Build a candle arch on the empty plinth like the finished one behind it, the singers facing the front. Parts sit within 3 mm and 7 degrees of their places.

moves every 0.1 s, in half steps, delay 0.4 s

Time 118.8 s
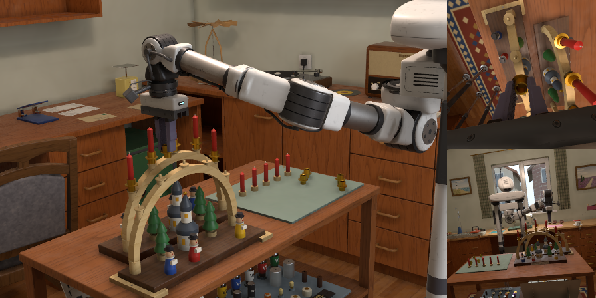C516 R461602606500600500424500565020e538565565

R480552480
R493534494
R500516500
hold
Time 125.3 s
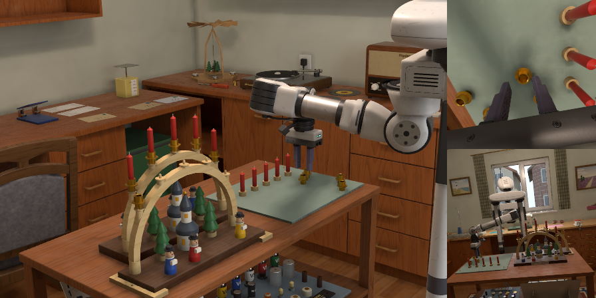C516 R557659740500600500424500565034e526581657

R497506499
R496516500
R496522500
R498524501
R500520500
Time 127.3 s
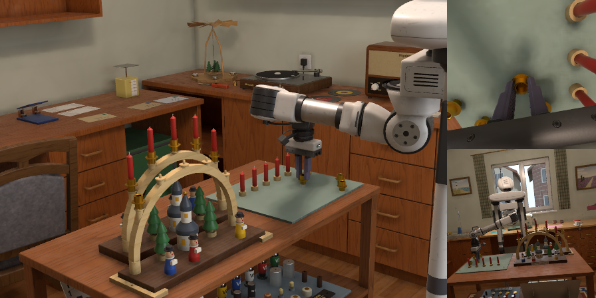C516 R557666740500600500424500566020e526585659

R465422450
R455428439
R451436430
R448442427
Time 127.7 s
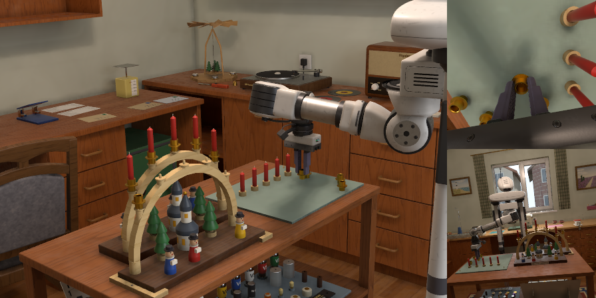C516 R555657737500600501424500566020e524579653

R446446423
R445450421
R443452420
R443456420
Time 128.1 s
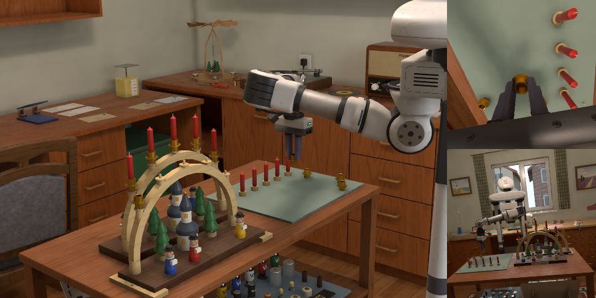C516 R545642723500600501424500565020e520570635

R443458420
R442460419
R442462419
R441464417
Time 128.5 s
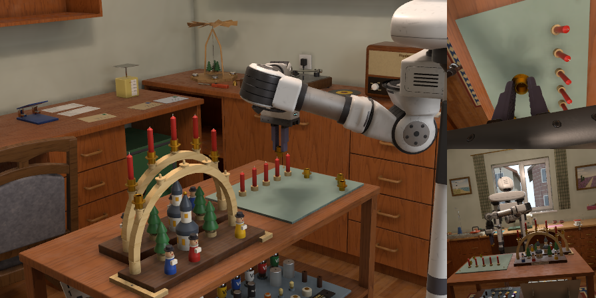C516 R533631706500600501424500565020e520565615

R439464418
R439466418
R441468417
R441468417
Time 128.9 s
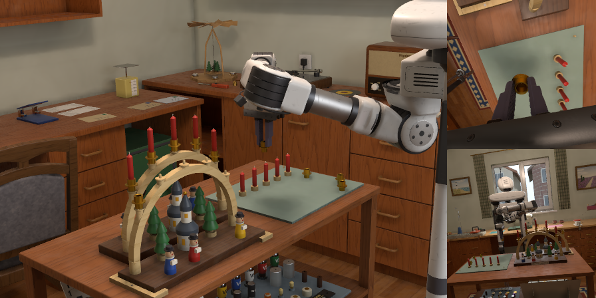C516 R521622688500600501424500565020e523563596

R438470416
R438472416
R438472416
R440474415
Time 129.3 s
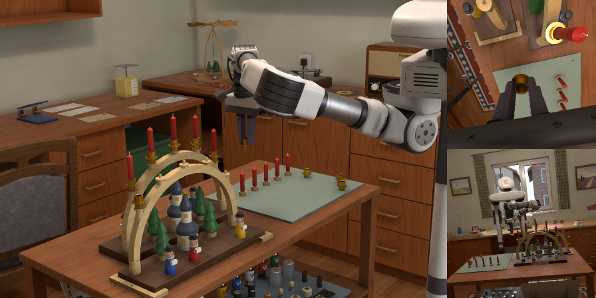C516 R509616672500600501424500565020e527563584

R440476415
R438478416500500500500
R438478416
R438480416
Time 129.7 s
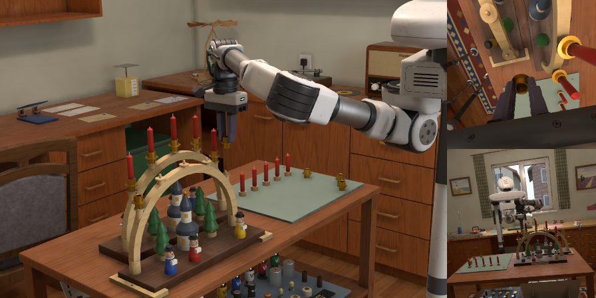C516 R494609651500600500424500565020e534564571

R438482414
R438486414
R438490414
R438496416
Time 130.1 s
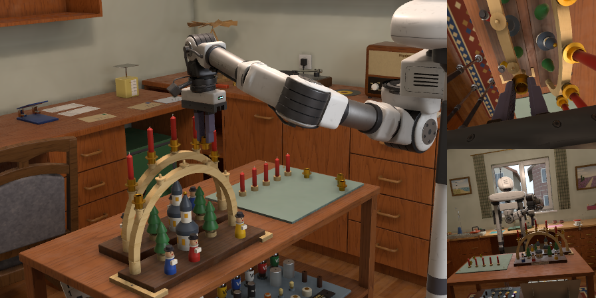C516 R481604632500600500424500565020e538564565

R447504425500500500500
R456512441
R470518463
R486518482
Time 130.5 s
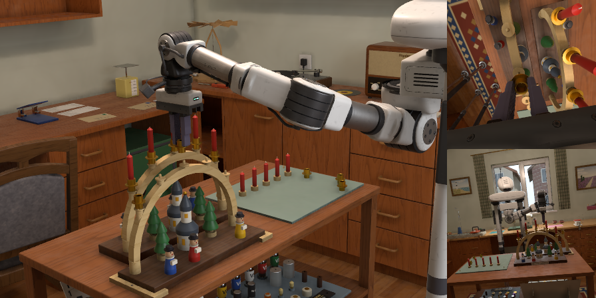C516 R467601613500600500424500565020e538566564

R495512494
hold
hold
hold
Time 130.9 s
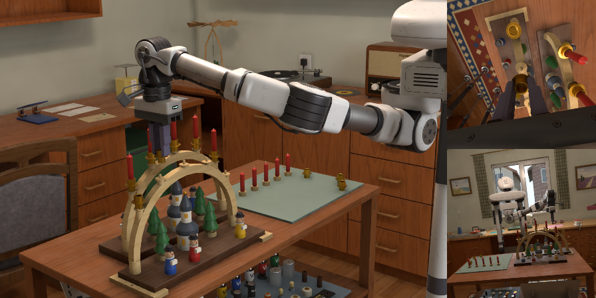C516 R459604602501600500424500565020e537568564

R501510502
R500522504
R499526503
R500524500
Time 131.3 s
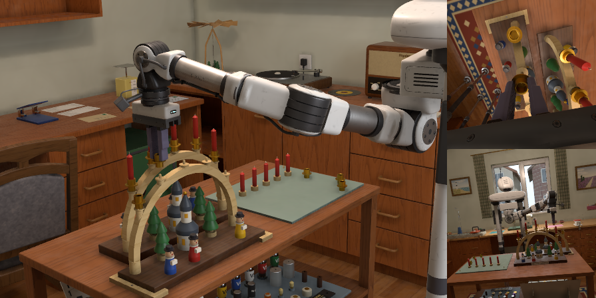C516 R459605601500600500424500565020e537568564

R500522500
R500518500
R500510500
hold
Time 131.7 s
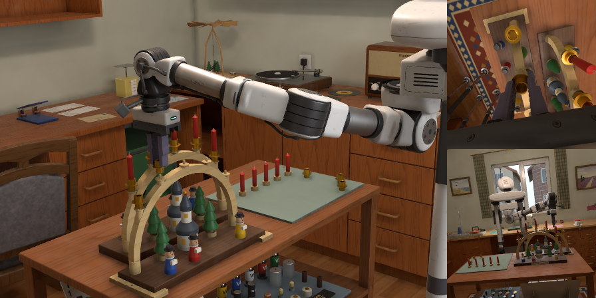C516 R459610601500600500424500565020e537570563

hold
R500502500500500500514
hold
hold
hold
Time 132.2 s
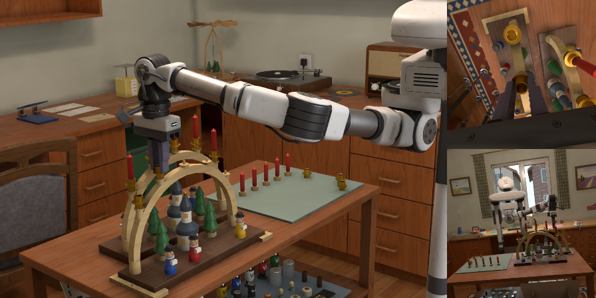C516 R459612601500600500424500565020e537572563

hold
hold
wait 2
R500486500
R502470504
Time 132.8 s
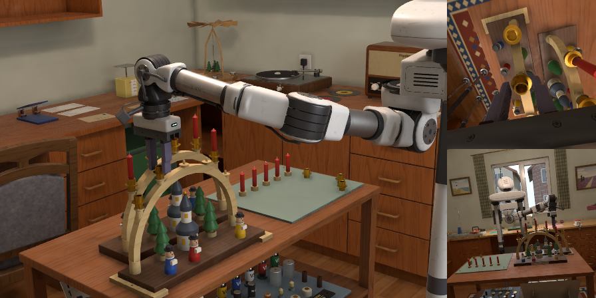C516 R459612601500600500424500565034e537572562

R515466515
R534470531
R555484550
R571496567
R579506574
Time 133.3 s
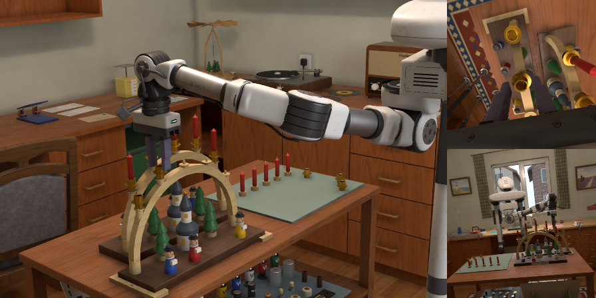C516 R459608602500600500424500565034e538569563

R579514574
R579520574
R580522576
R579522574
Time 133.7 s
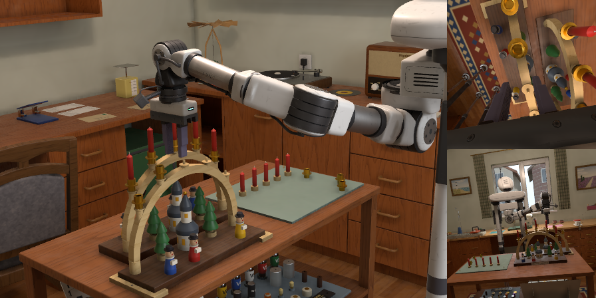C516 R470605612500600500424500565034e540567561

R579524574500500500500e493490514
R579526574
R579526574
R576528573
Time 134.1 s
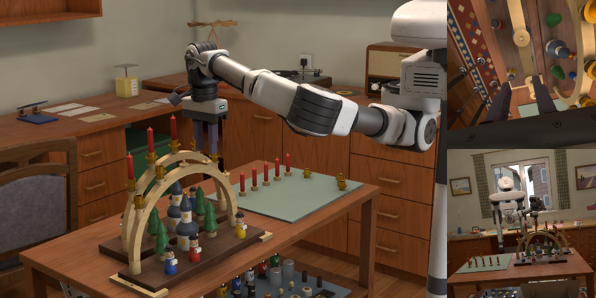C516 R489610631500600500424500565034e541567560

R576530573
R576530573
R576530573
R576530573500500500500
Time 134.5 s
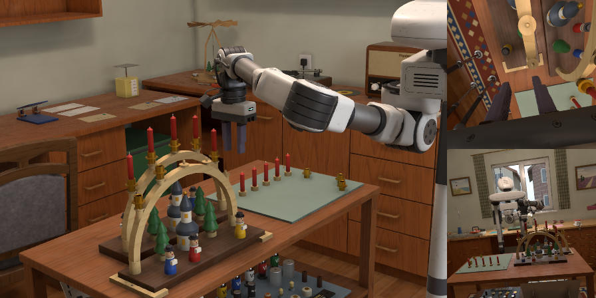C516 R507615647499600500424499565034e538565565

R576532573
R576534573
R576534571
R576534571e463518589
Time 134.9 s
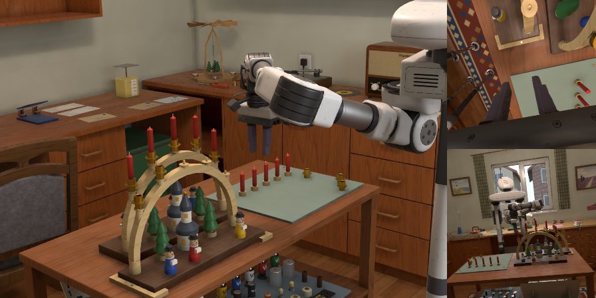C516 R523622663500600500424500565034e531564576

R576536571e461536594
R576538571500500500500e469528603
R576538571
R574538572
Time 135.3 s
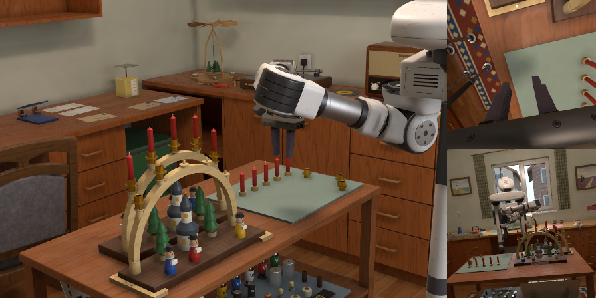C516 R540629679500600500424500565034e524564594

R573540570
R573542570
R575544570
R572548569
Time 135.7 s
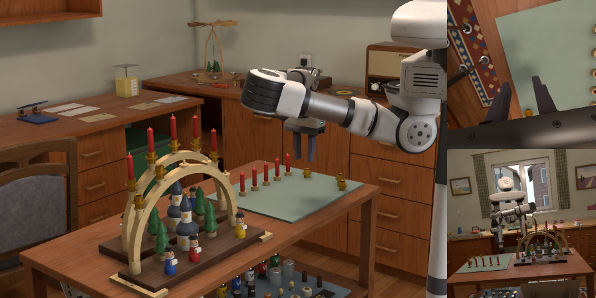C516 R557637695500600500424500565034e519568618

R569550566
R559550555
R546548545
R527540527
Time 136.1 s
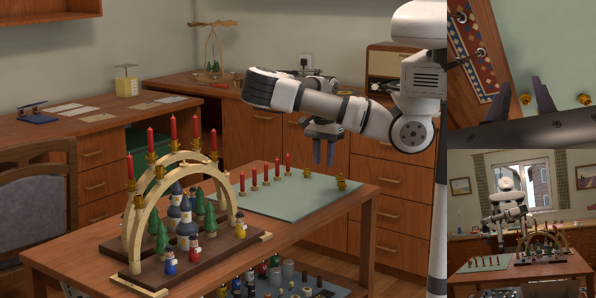C516 R573647710500600499424500565034e522572643

R512528512
R504514505
hold
hold
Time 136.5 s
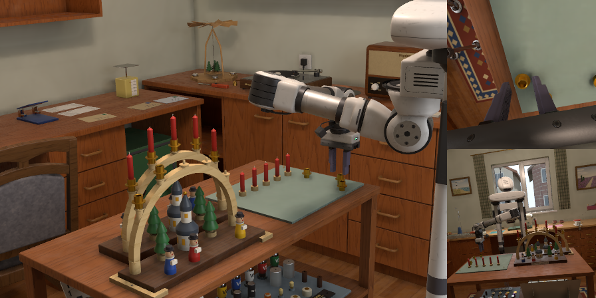C516 R585658722500600499424500565034e527578658

hold
R500510500
R502522499
R502528499
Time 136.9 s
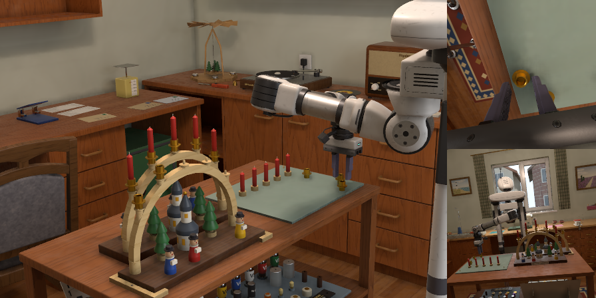C516 R586661723500600500424500565034e527579659

R501524502
R500514500
R500504500
hold
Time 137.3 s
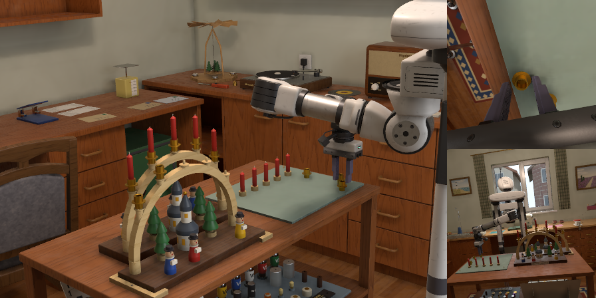C516 R586665723500600500424500565034e527581660

R500500500501500502466
hold
R500500500500500500500
hold
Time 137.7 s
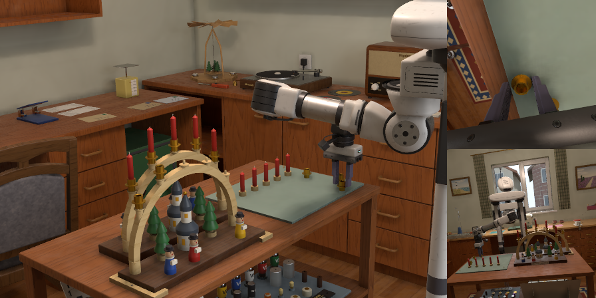C516 R586666723500600500424500565034e527582660

hold
hold
hold
hold
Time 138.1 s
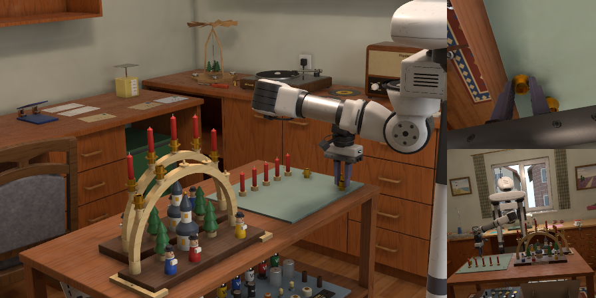C516 R586666723500600500424500566020e527582660

R497486497
R491470491
R473456475
R452448456
R437446443
R430446435
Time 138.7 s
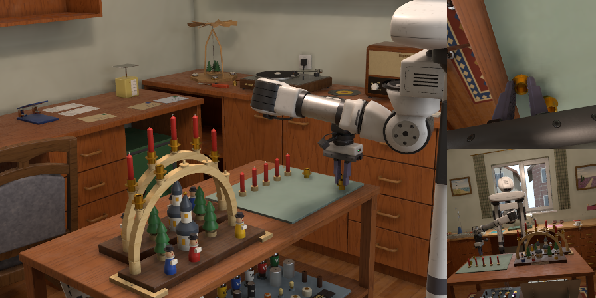C516 R585663722500600500424500565020e526580659

R429448433
R428450431e485480388
R426452432
R426454432
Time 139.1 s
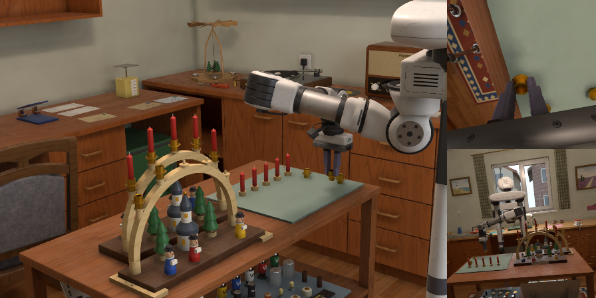C516 R572652710500600501424499565020e521572640

R425454430
R425454430499500498500
R426456432
R426456432
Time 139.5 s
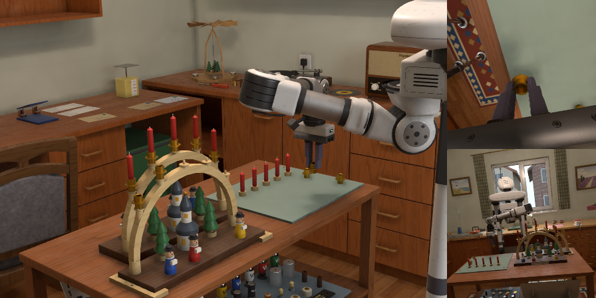C516 R556641695500600501424499565020e519568615

R425456430
R425458430
R425458430
R423458431
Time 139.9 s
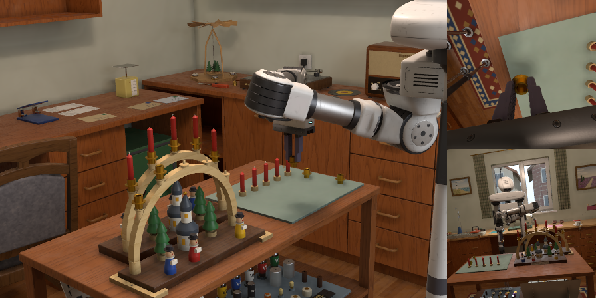C516 R540631680500600501424500565020e523566592

R425460430
R425460430
R425460430
R424462429
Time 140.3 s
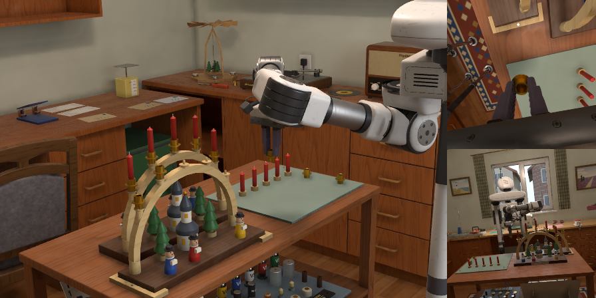C516 R523621665500600501424500565020e531566575

R423462429
R423464431500500500500
R423464431
R423466429
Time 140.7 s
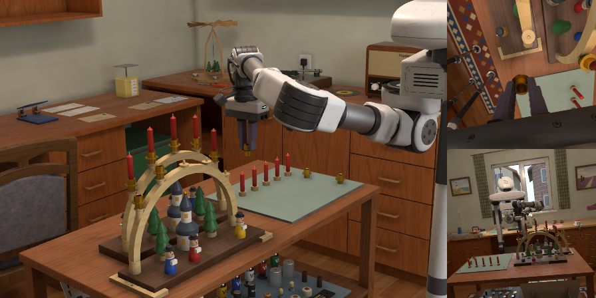C516 R507613649500600500424500565020e537567565

R423468429
R423472431
R430478437
R441486445
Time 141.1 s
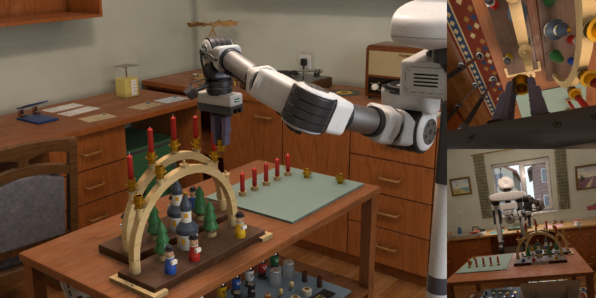C516 R490605633500600501424500565020e540567562

R458500464
R477508482
R490508493
hold
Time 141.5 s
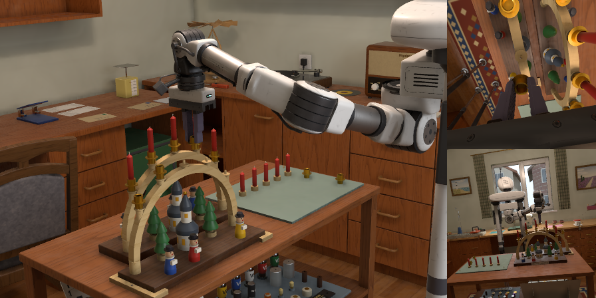C516 R475600619500600500424500565020e539566562

hold
hold
R499510503
R499522503
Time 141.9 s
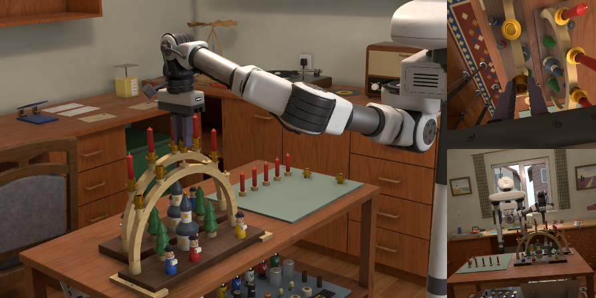C516 R472601616500600500424500565020e539567563

R499528503
R500526500
R500522500
R500516500
R500508500
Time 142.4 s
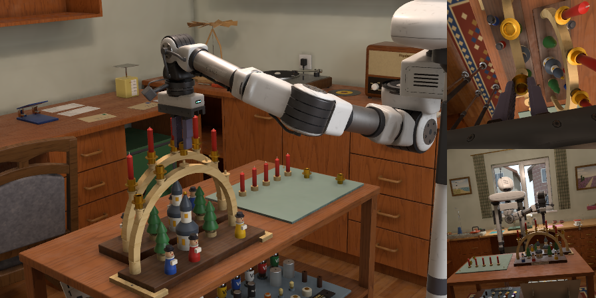C516 R472604617500600500424500565020e539569562

hold
hold
R500502500500500500514
hold
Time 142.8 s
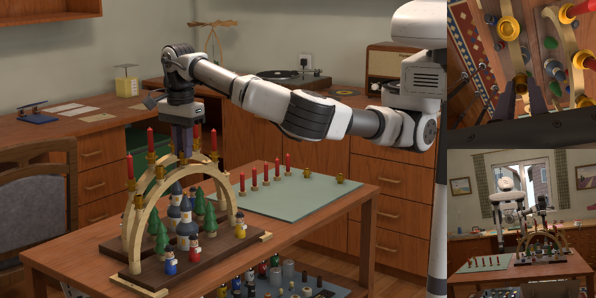C516 R472609617500600500424500565020e539571561

hold
hold
hold
hold
hold
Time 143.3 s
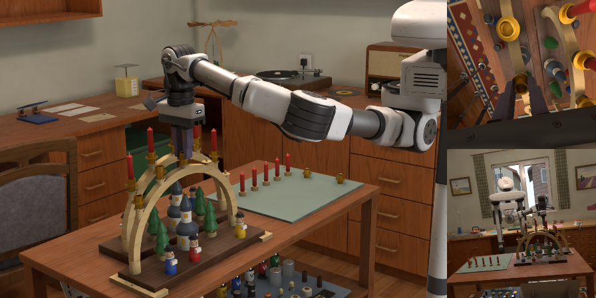C516 R472609617500600500424500565033e539571561

hold
R500484500
R502468504
R513458520
R526460539
R544476564
R554494583
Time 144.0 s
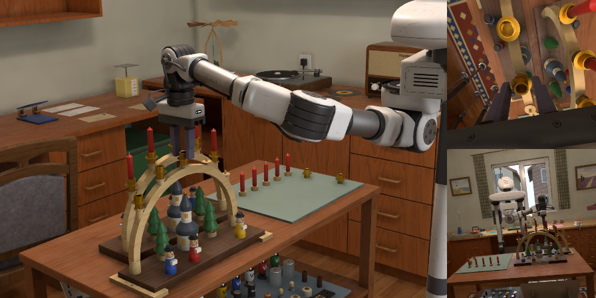C516 R472607617500600500424500565034e539569562

R560510591
R560518591
R562524591
R560528591
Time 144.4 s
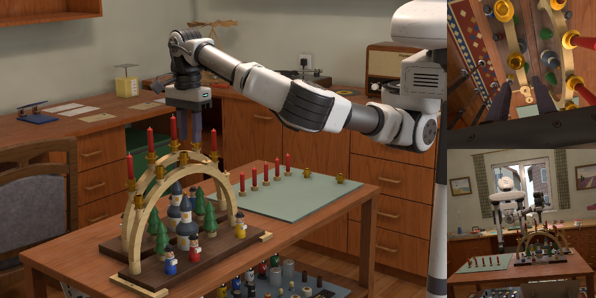C516 R479600628499600500424500565034e537565565

R560530591
R560532590
R560532590
R559534588
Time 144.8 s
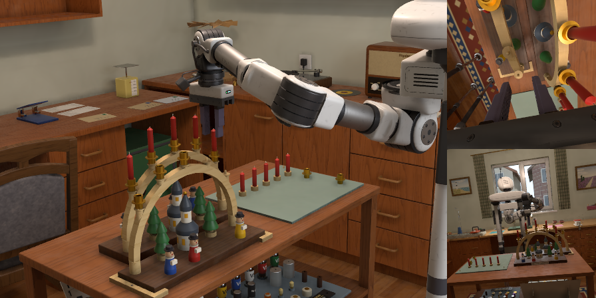C516 R492604648500600500424500565034e533565572

R559536588
R559536588
R557538589500500500500
R557540589
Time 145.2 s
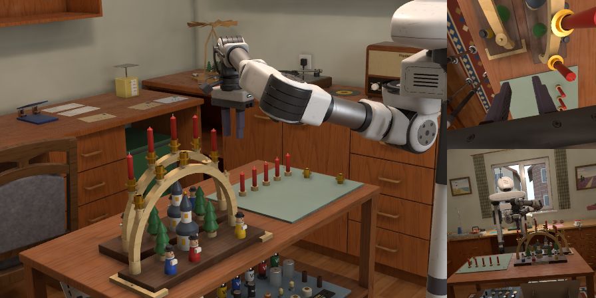C516 R505611668500600500424500565034e527565584

R559540588
R559540588
R557542589
R556542587
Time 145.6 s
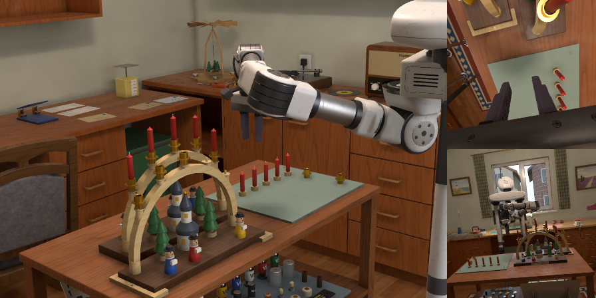C516 R518620687500600500424500565034e521566601

R558542586
R558544586
R558546586
R555546585
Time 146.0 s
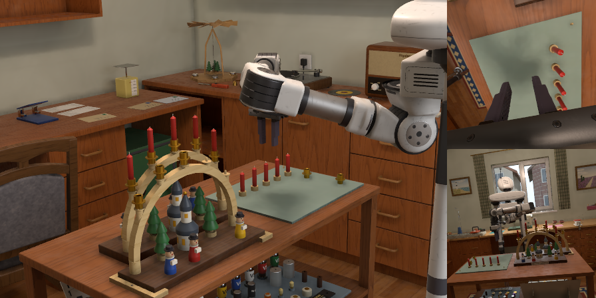C516 R530629707500600500424500565034e519568621

R555548585
R555548585
R556552582
R555552579
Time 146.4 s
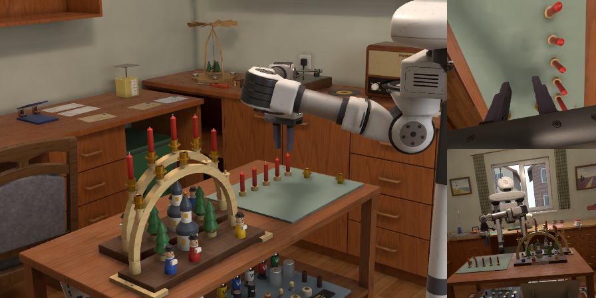C516 R543639726500600500424500565034e521573642

R547550571
R537548558
R523538538
R513526518
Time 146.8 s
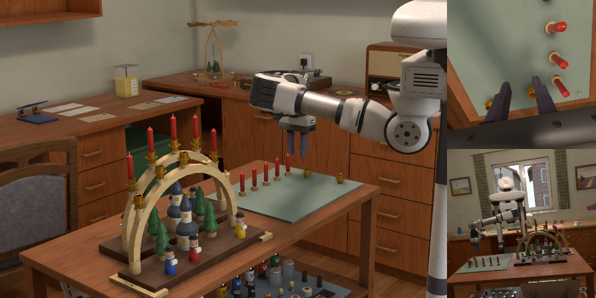C516 R555650744500600500424501565034e528580662

R505512506
hold
hold
R496506502
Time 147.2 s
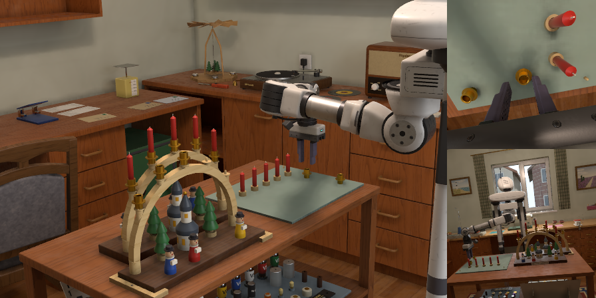C516 R562659755500600500424500565034e534585672

R494516501
R496522500
R497524499
R498520501
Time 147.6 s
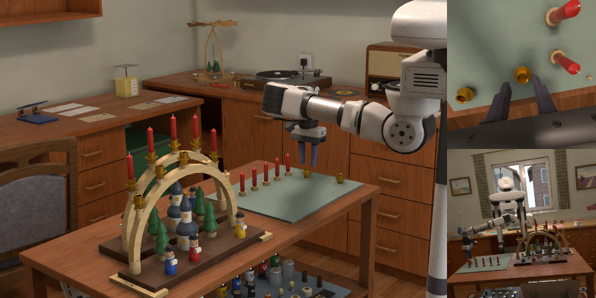C516 R563660755500600500424500565034e534586672

R498516501
R500508500
hold
hold
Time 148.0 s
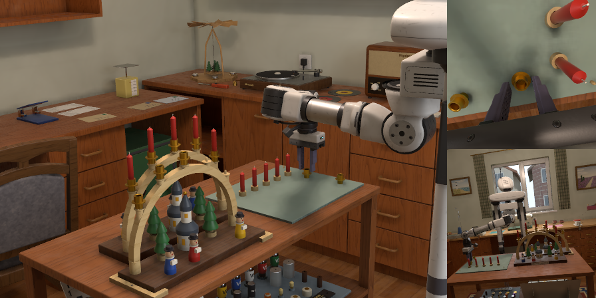C516 R562665755500600500425500566034e534589672

R500500500500500500466
hold
hold
hold
hold
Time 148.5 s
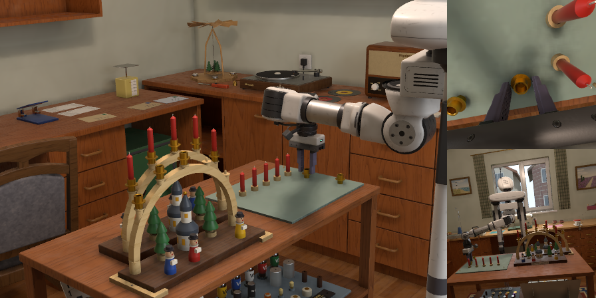C516 R562667755500600500424500566034e534589672

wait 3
R498486496
R493472490
R479456468
R464446444
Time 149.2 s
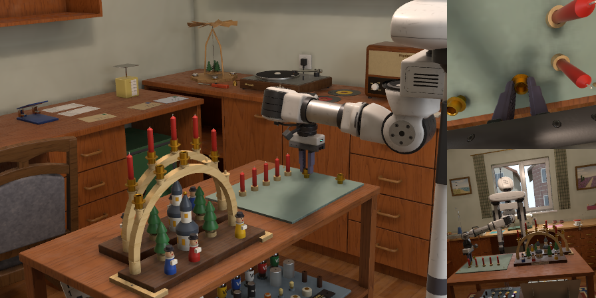C516 R562667755500600500424500566020e534589672

R452442427
R449444420
R447448416
R447448416498500501500
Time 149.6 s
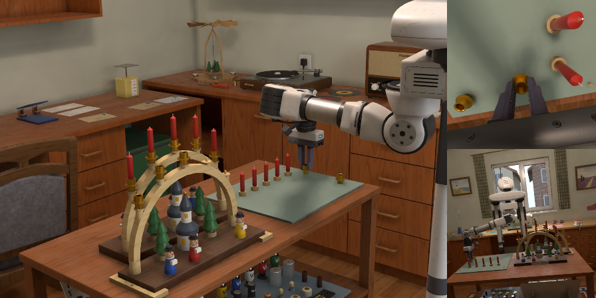C516 R559659750500600500424500566020e529583665

R447450414
R445452415
R446454412
R446454412
